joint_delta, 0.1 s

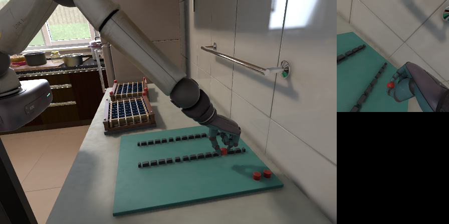R joints 23 64 10 75 55 9 -79, 708 -128 66, 5 0 -100, 99 9 5, 6, tips 15 31 124, 15 61 125, 7 43 69, -9 40 62, -20 38 58. Torso joints 740. Base. Camera 490 -651 437, 10 91 -40, 99 -13 -6

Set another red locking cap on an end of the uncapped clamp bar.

R485408511605528472499494t501514496i502486495m500500500r500500500l501501500
